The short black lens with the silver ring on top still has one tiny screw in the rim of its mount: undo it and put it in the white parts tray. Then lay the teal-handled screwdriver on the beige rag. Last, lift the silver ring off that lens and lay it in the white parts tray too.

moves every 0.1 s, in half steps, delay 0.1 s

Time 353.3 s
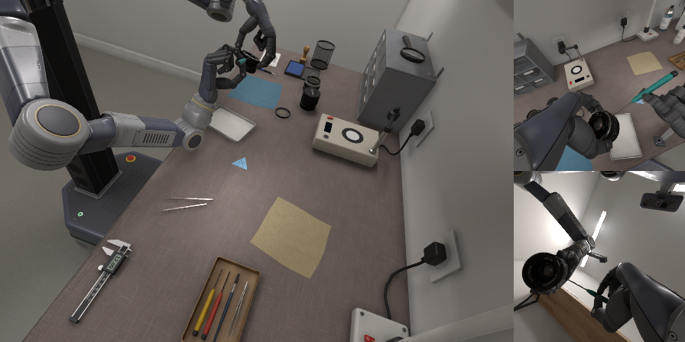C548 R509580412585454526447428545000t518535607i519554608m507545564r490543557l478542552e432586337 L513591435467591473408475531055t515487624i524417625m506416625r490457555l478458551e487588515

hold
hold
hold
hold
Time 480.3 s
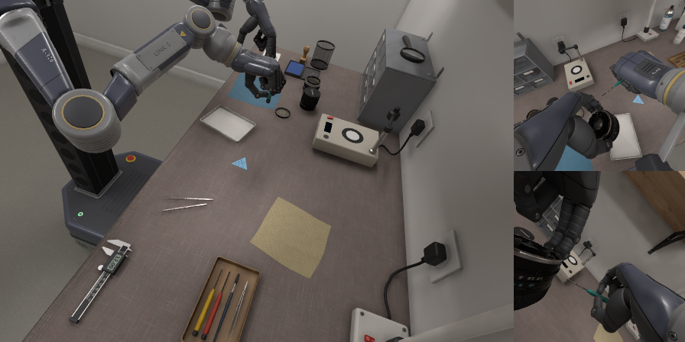C548 R526596401543589483590456500000t518535607i519554609m507545564r490543557l478542552e440585345 L513591435467591473408475531055t516486624i524417625m506416625r490457556l478458551e487587515

R438444507
R445456520
R456464524
R467476524
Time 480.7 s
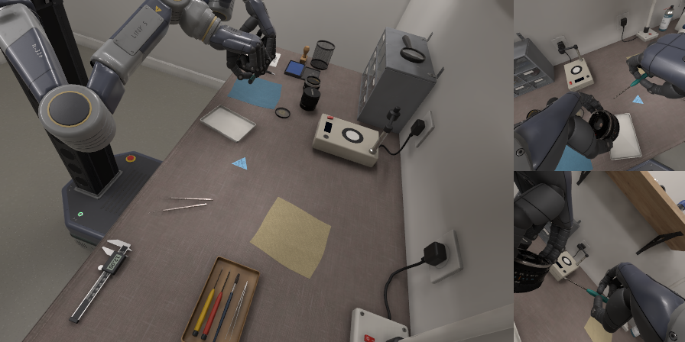C548 R514585403543588482590456499000t518535607i519554609m507545564r490543557l478542552e442582345 L513591435467591473408475531055t516486625i524417625m506416625r490457556l478458551e487587515

R477484522
R482490520e515486511
R485494517
R492498512
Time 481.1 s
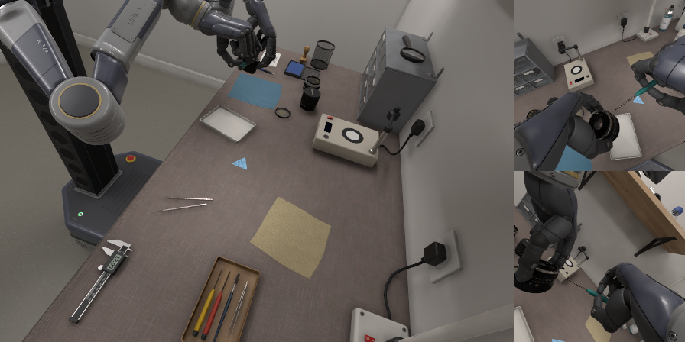C548 R510582407543588482590456499000t518535607i519554609m507545564r490543557l478542552e445579347 L513591435467591473408475531055t516486625i524417625m506416625r490457556l478458551e487587515

R499500509
R500500506
R498500505
R497500503
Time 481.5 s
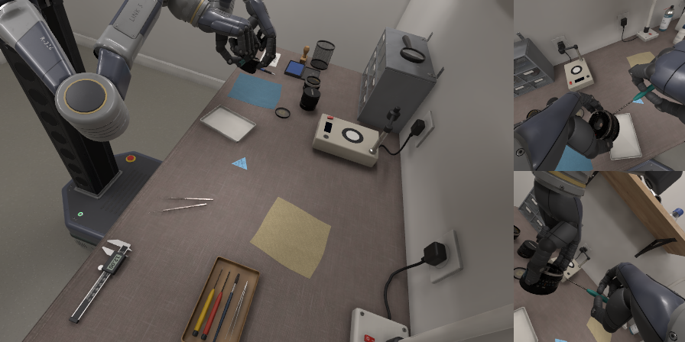C548 R510583409543589482590456499000t518535607i519554609m507545564r490543557l478542552e446579348 L513591435467591473408475531055t516486625i524417625m506416625r490457556l478458551e487587515

R499500503
hold
hold
hold
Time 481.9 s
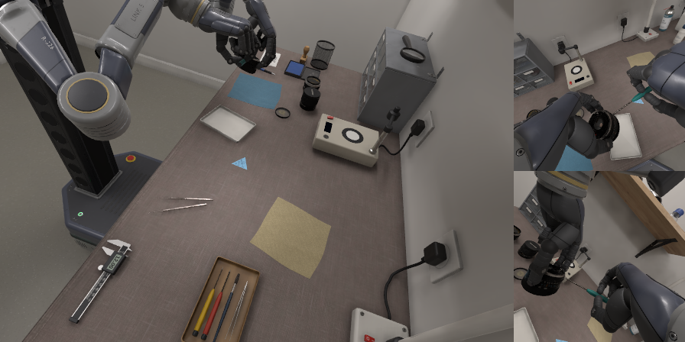C548 R510583410543589482590456499000t518535607i519554609m507545564r490543557l478542552e446579349 L513591435467591473408475531055t516486624i524417625m506416625r490457556l478458551e487587515

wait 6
R497498497
hold
R497500497
R498500501
hold
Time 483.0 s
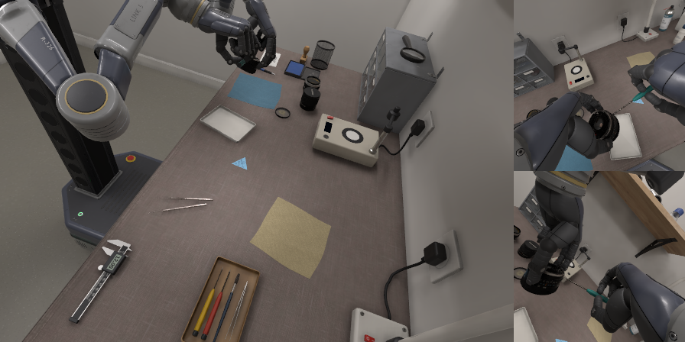C548 R510583409543589482590456499000t518535607i519554609m507545564r490543557l478542552e446580348 L513591435467591473408475531055t516486625i524417625m506416625r490457556l478458551e487587515

Lt503458487i497523496
R496500501
hold
hold
hold
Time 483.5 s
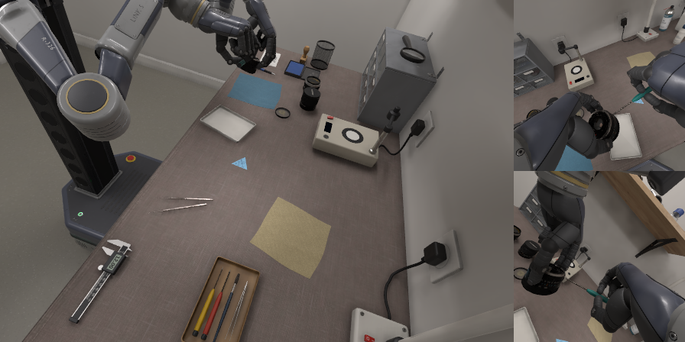C548 R510583410543589482590456499000t518535607i519554609m507545564r490543557l478542552e446580349 L513591435467591473408475531055t516486624i524417625m506416625r490457556l478458551e487587515

hold
hold
hold
R497498499
hold
R499496496
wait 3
R497500503 Lt502458487m501522494
hold
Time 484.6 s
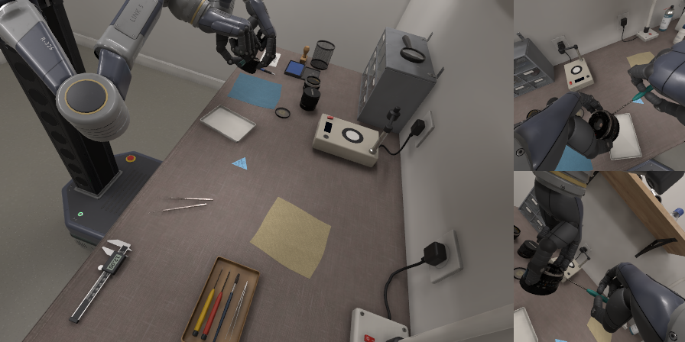C548 R510583409543589482590456499000t518535607i519554609m507545564r490543557l478542552e446580348 L513591435467591473408475531055t516486624i524417625m506416625r490457556l478458551e487587515

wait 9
R498498501
hold
R498500501
hold
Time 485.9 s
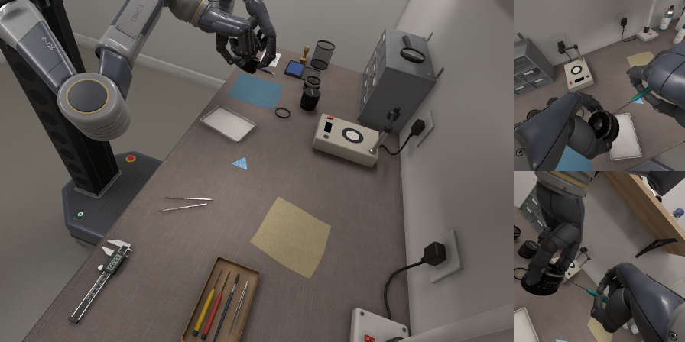C548 R510583410543589482590456499000t518535607i519554609m507545564r490543557l478542552e446580349 L513591435467591473408475531055t515486624i524417625m506416625r490457556l478458551e487587515

Lt505458487
R496498501
hold
hold
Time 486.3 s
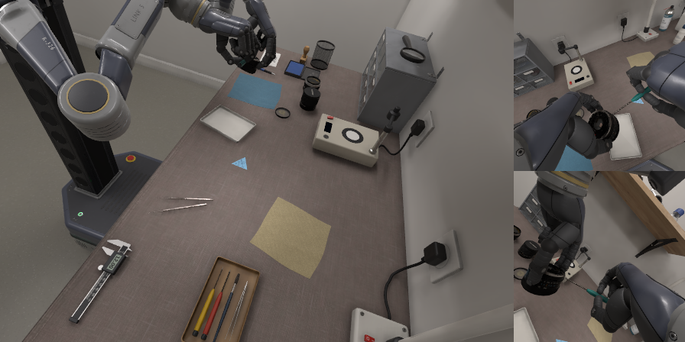C548 R510583410543589482590456499000t518535607i519554609m507545564r490543557l478542552e446580349 L513591435467591473408475531055t515486624i524417625m506416625r490457556l478458551e487587515

hold
hold
hold
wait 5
R498500501
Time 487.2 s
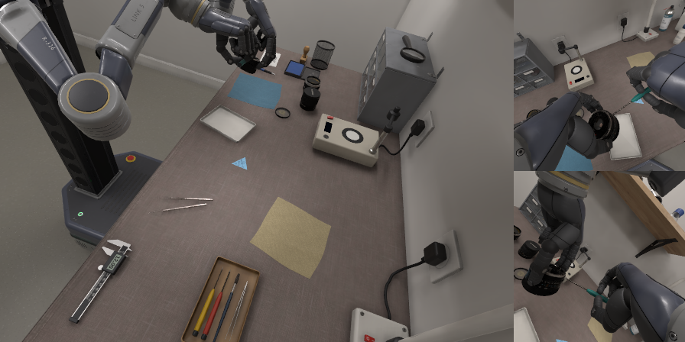C548 R510583410543589482590456499000t518535607i519554609m507545564r490543557l478542552e446580349 L513591435467591473408475531055t516486624i524417625m506416625r490457556l478458551e487587515

hold
hold
hold
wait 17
R496498500497496486500
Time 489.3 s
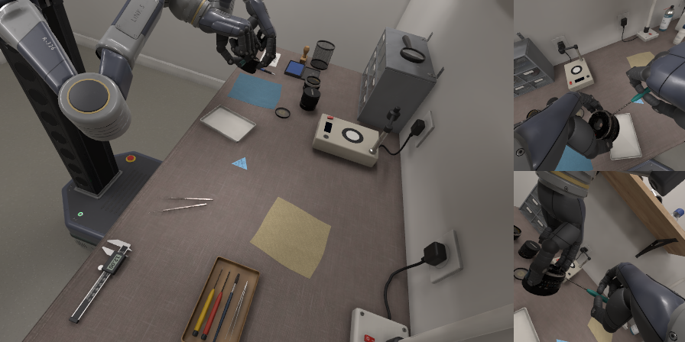C548 R510583410543589482590456499000t518535607i519554609m507545564r490543557l478542552e446580349 L513591435467591473408475531055t516486624i524417625m506416625r490457556l478458551e487588515

R496498500493490471500
R496500500491488467500e465522471
R496500500493488466500
R496500500493488466500
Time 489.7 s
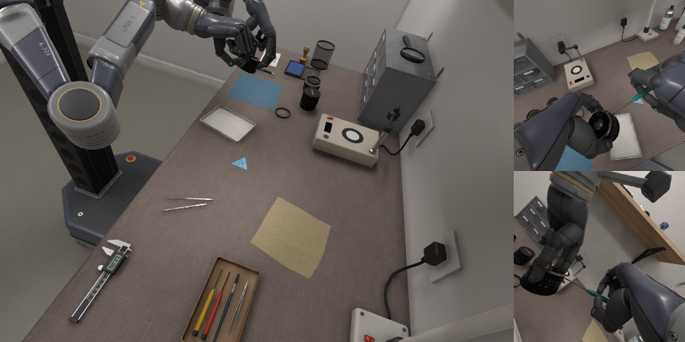C548 R510583410561577482579439508000t518535607i519554609m507545564r490543557l478542552e439584344 L513591435467591473408475531055t516486624i524417625m506416625r490457556l478458551e487587515

R494500500493488466500e458520471
R494500500494488468500
R496500500494488468500
R497500499491488467500
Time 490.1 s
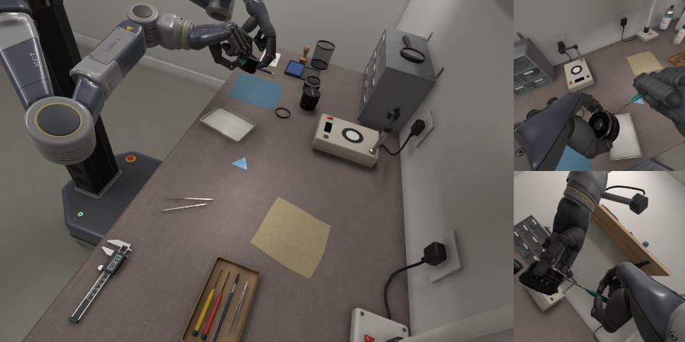C548 R510582410580559485560422517000t518535607i519554609m507545564r490543557l478542552e430589338 L513591435467591473408475531055t516486624i524417625m506416625r490457556l478458551e487588515

R497502499491488467500
R496500500493486466500e457516485
R496500500493486466500
R496500500493488466500
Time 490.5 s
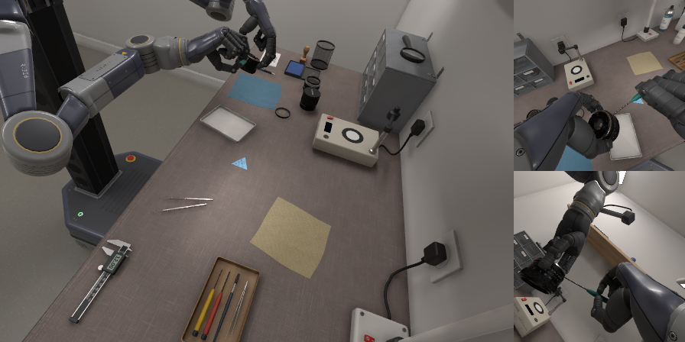C548 R510582410593536491537411527000t518535607i519554609m507545564r490543557l478542552e420593335 L513591435467591473408475531055t516486624i524417625m506416625r490457556l478458551e487588515

R497500499493488466500
R498500501491488467500e491496493
R496500501491488467500
R496500501493488466500
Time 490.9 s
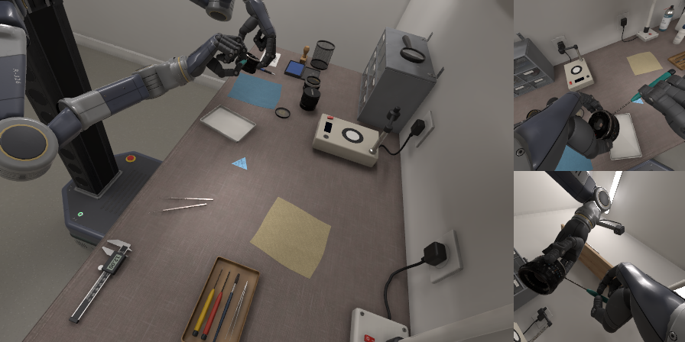C548 R510581410599511498511407535000t518535607i519554609m507545564r490543557l478542552e417594334 L513591435467591474408475531055t516486624i524417625m506416625r490457556l478458551e487588515

R497500499493486466500
R498498501492486464500
R496500501493488466500
R496500501493488466500
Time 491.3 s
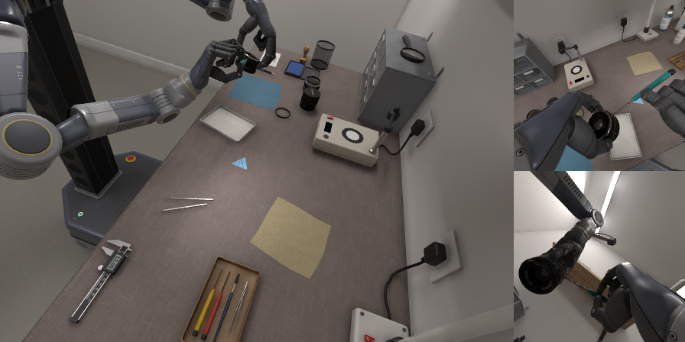C548 R510581411599485508484410540000t518535607i519554609m507545564r490543557l478542552e421591334 L513591435467591474408475531055t516486624i524417625m506416625r490457556l478458551e487588515

R498500501491488467500
R498500501491488467500
R498500501494488470500
R498498501497492482500
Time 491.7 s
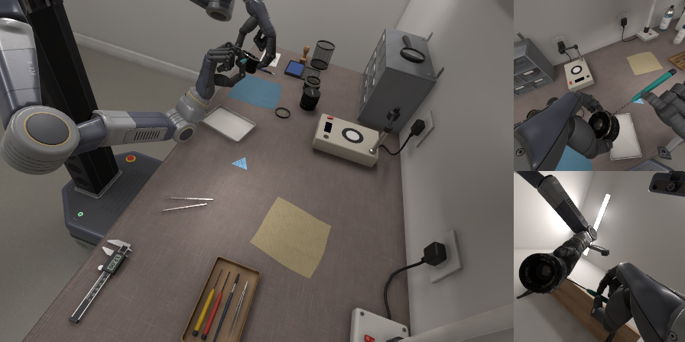C548 R510580411591462518458419542000t518535607i519554609m507545564r490543557l478542552e428589337 L513591435467591474408475531055t516486624i524417625m506416625r490457556l478458551e487588515

R498498501
hold
hold
hold
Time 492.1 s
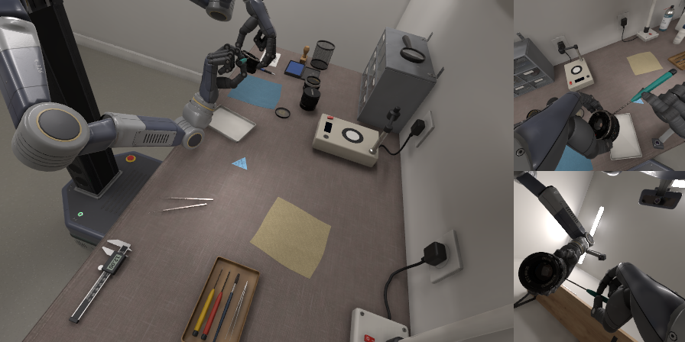C548 R510580411588458521453422541000t518535607i519554609m507545564r490543557l478542552e429589338 L513591435467591473408476531055t516486624i524417625m506416625r490457556l478458551e487588515

R497498499
R497498497
hold
R497496497499500498500
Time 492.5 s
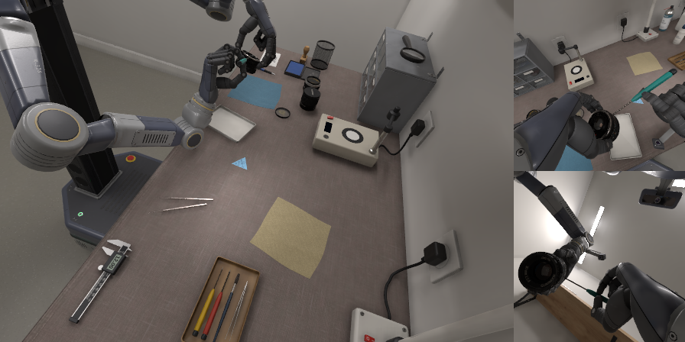C548 R510580411588458521453422541000t518535607i519554609m507545564r490543557l478542552e429589337 L513591434467591473408475531055t516486624i524417625m506416625r490457556l478458551e487588515

R496496495
R497496493
R497496493501502504500
R496496495505506517500
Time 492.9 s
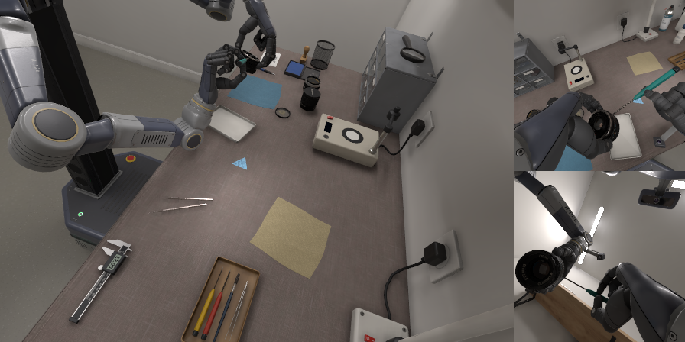C548 R510579409589458520454422542000t518535607i519554609m507545564r490543557l478542552e428588336 L513591435467591473408475531055t516486624i524417625m506416625r490457556l478458551e487588515

R497494497507512534500
R499492496510520552500
R500492496513524564500
R497496499513520559500e440546500
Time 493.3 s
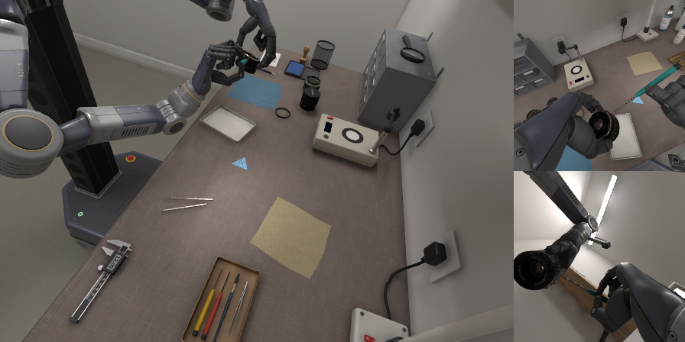C548 R511580408600493505491408539000t518535607i519554609m507545564r490543557l478542552e417591332 L513591435467591473408475531055t516486624i524417625m506416625r490457556l478458551e487588515

R497496499511516549500e444568522
R501494497509514544500e458572536
R501494497510514541500e488550535
R499494498511514543500
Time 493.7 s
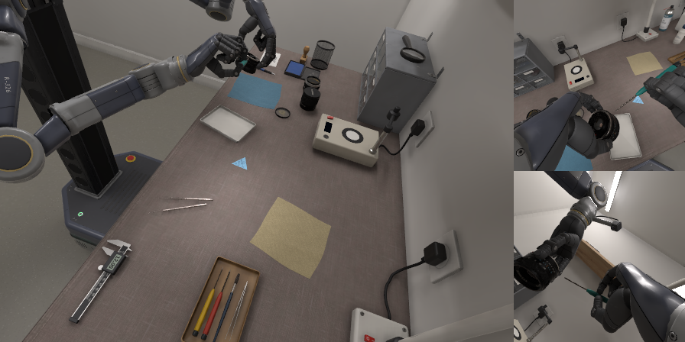C548 R511580407596527495528409530000t518535607i519554609m507545564r490543557l478542552e409604338 L513591435467591473408475531055t516486624i524417625m506416625r490457556l478458551e487588515

R502496499510514546500
R504500499509516548500
R503502497509518550500
R503500497510520558500e592436515
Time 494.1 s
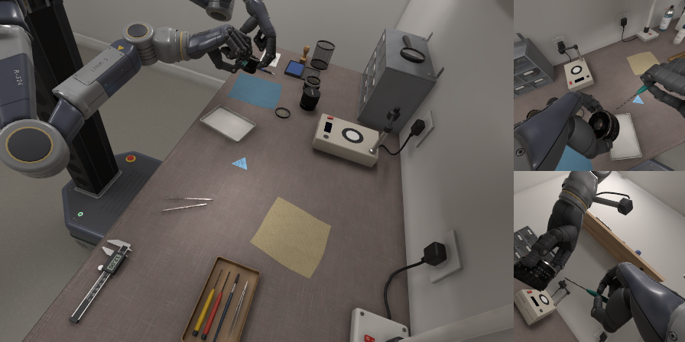C548 R511581406579560487561423519000t518535607i519554609m507545564r490543557l478542552e424595338 L513591434467591474408475531055t516486624i524417625m506416625r490457556l478458551e487588515

R503500497513520564500
R502500499512518558500
R502502499510514546500e554458528
R513512490505508524500
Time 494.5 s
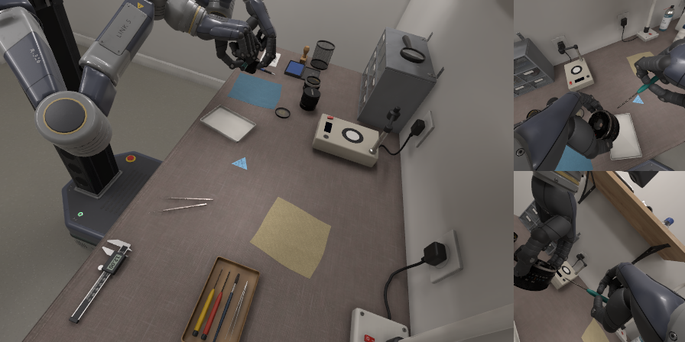C548 R511582405546588485589454504000t518535607i519554609m507545564r490543557l478542552e440583344 L513591435467591473408475531055t516486624i524417625m506416625r490457556l478458551e487587515

R529524482501504508500
R544540476
R553548477e484520493
R555552487e493518503
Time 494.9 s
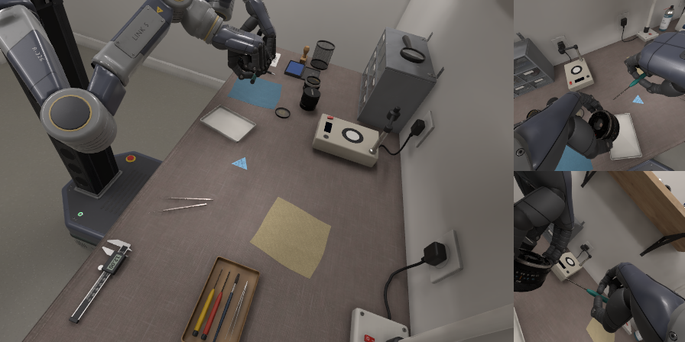C548 R521590401542590485591458502000t518535607i519554609m507545564r490543557l478542552e439586344 L513591435467591473408476531055t516486624i524417625m506416625r490457556l478458551e487588515

R552552501e501520513
R539546517e508518520
R525536525e510514520
R514526525e512508519
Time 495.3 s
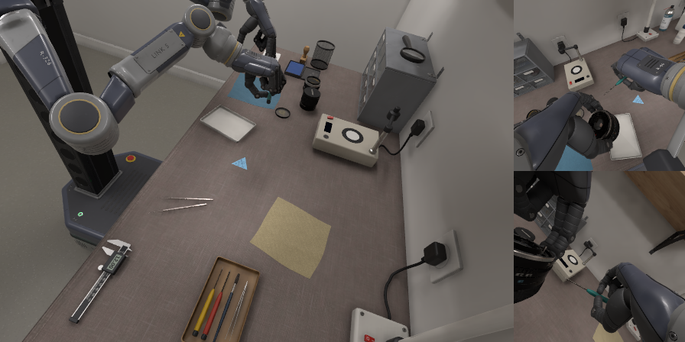C548 R530601403542590485591458502000t518535607i519554609m507545564r490543557l478542552e441589348 L513591435467591473408475531055t516486624i524417625m506416625r490457556l478458551e487588515

R507520523e509508516
R503514518e507506512
R501510514
R501504508
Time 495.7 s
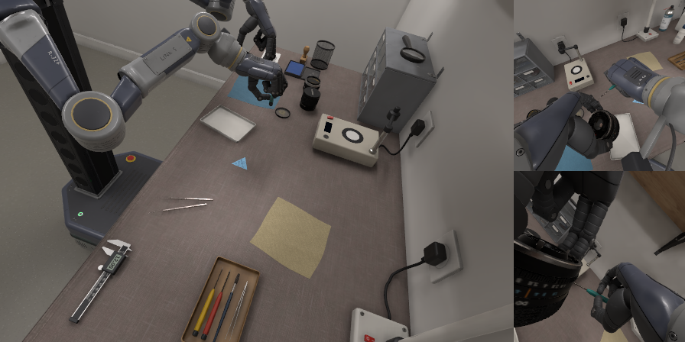C548 R532604407542589485591458502000t518535607i519554609m507545564r490543557l478542552e442590351 L513591435467591473408475531055t516486624i524417625m506416625r490457556l478458551e487588515

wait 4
R497498499
hold
hold
R505496485
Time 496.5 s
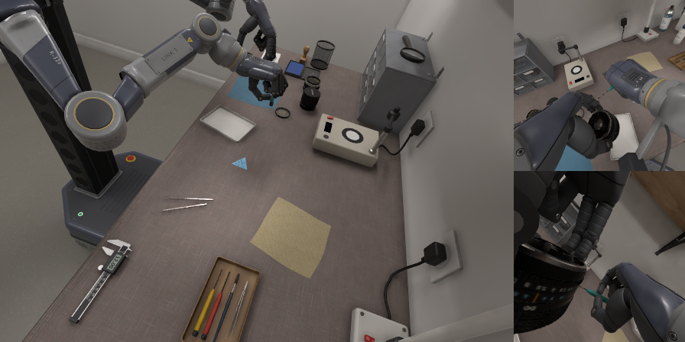C548 R532605408542589485591458502000t518535607i519554609m507545564r490543557l478542552e443590352 L513591435467591473408475531055t516486624i524417625m506416625r490457556l478458551e487588515

R510496472
R513496469
R511498474
R510498481
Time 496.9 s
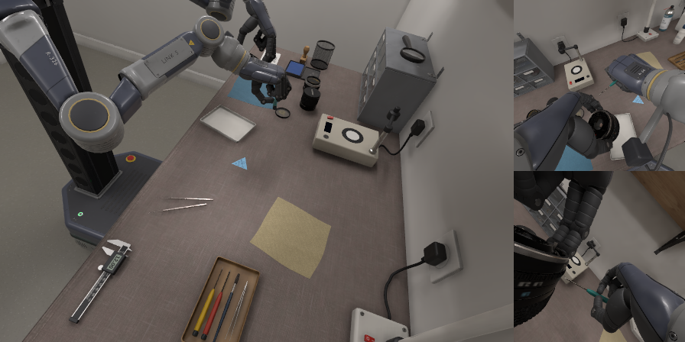C548 R535604402542589485591458502000t518535607i519554609m507545564r490543557l478542552e441590349 L513591435467591473408475531055t516486624i524417625m506416625r490457556l478458551e487588515

R507498486
R503498492
hold
hold
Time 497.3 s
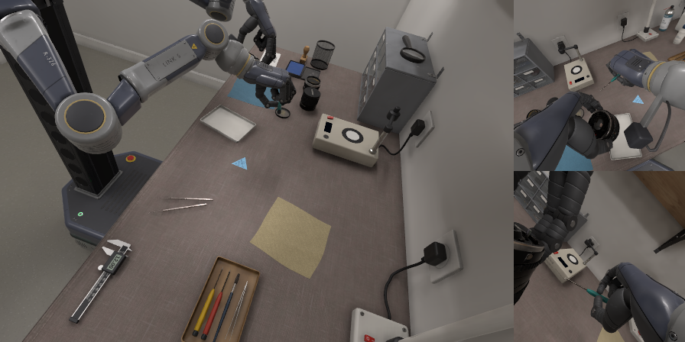C548 R536604400542589485591458502000t518535607i519554609m507545564r490543557l478542552e441590349 L513591435467591473408475531055t516486624i524417625m506416625r490457556l478458551e487588515

hold
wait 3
Re504484494
Re506464483
Re509452479
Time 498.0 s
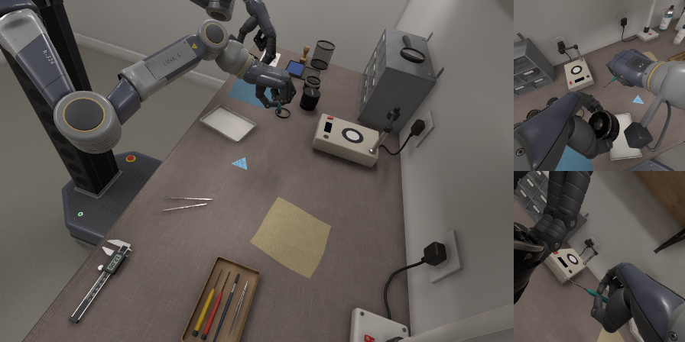C548 R536604400542589485591458502000t518535607i519554609m507545564r490543557l478542552e441586347 L513591435467591473408475531055t516486624i524417625m506416625r490457556l478458551e487587515

Re508454482
Re506466489
hold
Lt505458487m499522495
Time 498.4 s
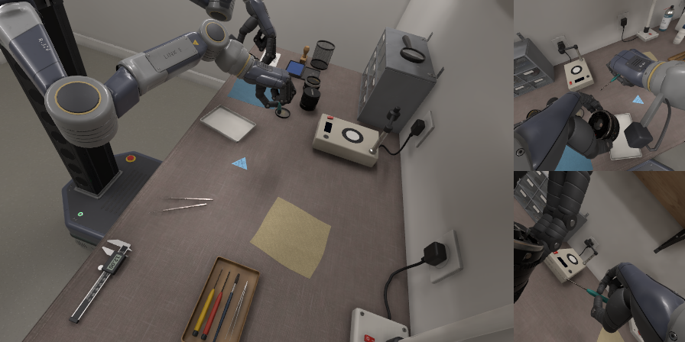C548 R536604400542589485591458502000t518535607i519554609m507545564r490543557l478542552e443579344 L513591435467591473408475531055t516486624i524417625m506416625r490457556l478458551e487588515

hold
hold
R478482498499502498500
R458466497499504498500
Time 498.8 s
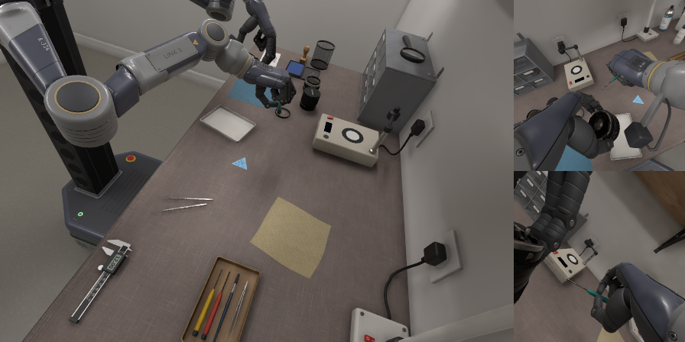C548 R535603400542589484590457502000t518535607i519554609m507545564r490543557l478542552e442579344 L513591435467591473408475531055t518486625i524417625m505417625r490457556l478458551e487588515

R445452498499506498500
R436444502497506499500e493478483
R433442510e499470487 Lt502458487i498522496m501521495
R435446515e505472496
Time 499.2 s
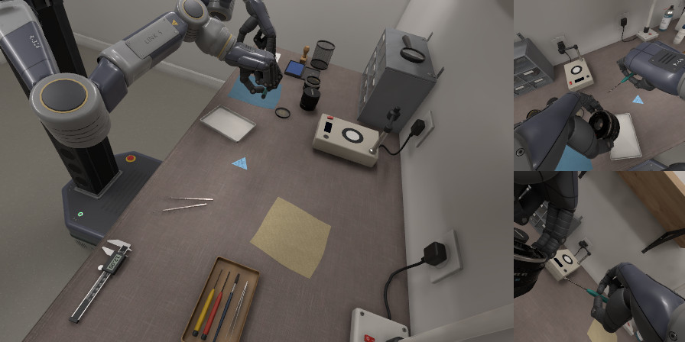C548 R522591400543588482590456499000t518535607i519554609m507545564r490543557l478542552e441575340 L513591435467591473408476531055t518486625i524417625m505417625r490457556l478458551e487588515

R445456520e510478503
R456466524
R467476524 Lt501458487
R477484522
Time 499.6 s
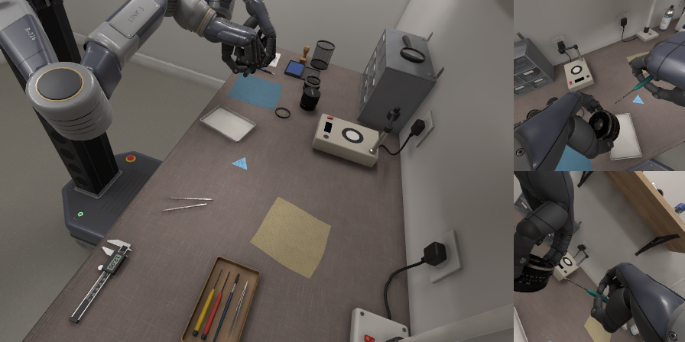C548 R512584405543589482590456499000t518535607i519554609m507545564r490543557l478542552e443571342 L513591435467591473408475531055t517486625i524417625m505416625r490457556l478458551e487588515

R481490518
R486492514
R492496512
R497500510
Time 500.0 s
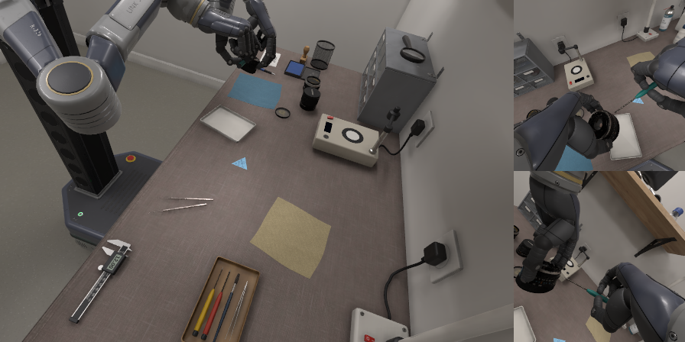C548 R509582408543589482590456499000t518535607i519554609m507545564r490543557l478542552e445570344 L513591435467591473408475531055t516486624i524417625m505416625r490457556l478458551e487588515

R499502507
R500502504
R500500504
R498500505
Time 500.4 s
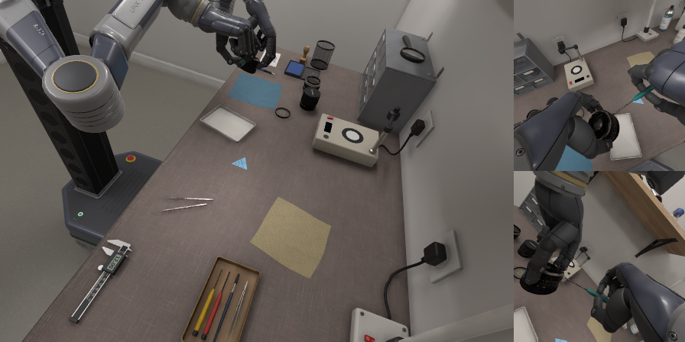C548 R510583409543589482590457499000t518535607i519554609m507545564r490543557l478542552e446570345 L513591435467591473408475531055t516486624i524417625m505416625r490457556l478458551e487588515

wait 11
R498500501
hold
hold
hold
hold
hold
hold
Lt502458487
hold
